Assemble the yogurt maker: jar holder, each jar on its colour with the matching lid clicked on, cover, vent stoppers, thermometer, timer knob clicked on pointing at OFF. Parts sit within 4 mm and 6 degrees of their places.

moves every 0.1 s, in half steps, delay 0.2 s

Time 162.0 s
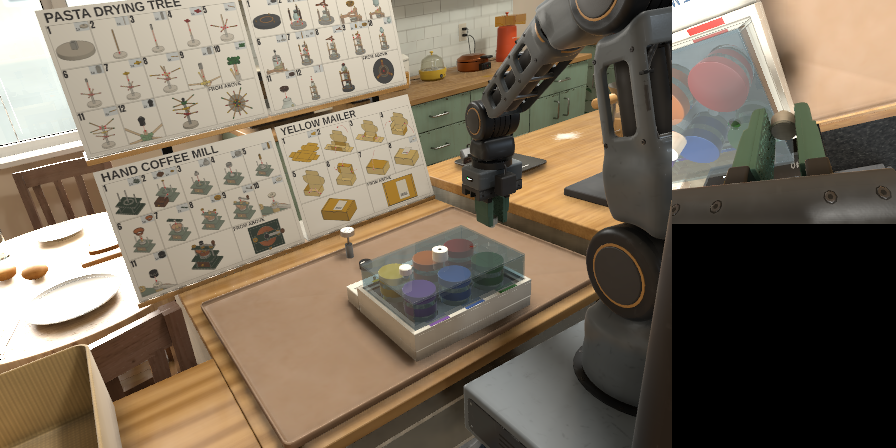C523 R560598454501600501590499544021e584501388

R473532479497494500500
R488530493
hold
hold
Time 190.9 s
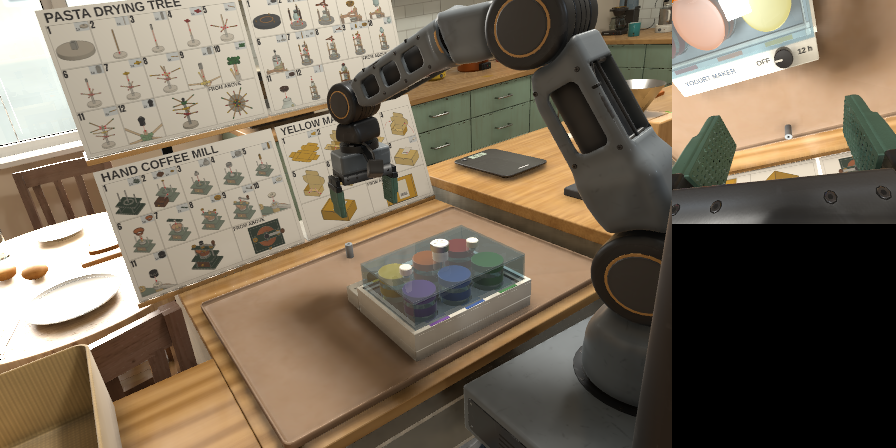C523 R507585458500600500408500461094e563509400

hold
hold
hold
hold
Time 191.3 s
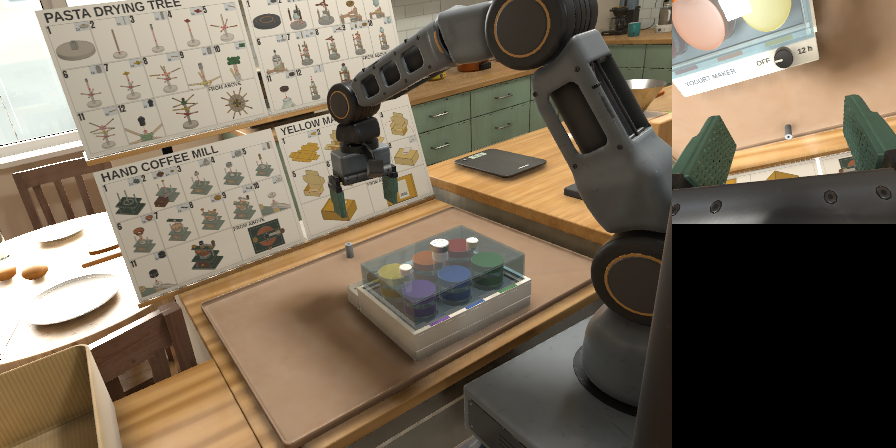C523 R507585458500600500408500461094e563509400

done
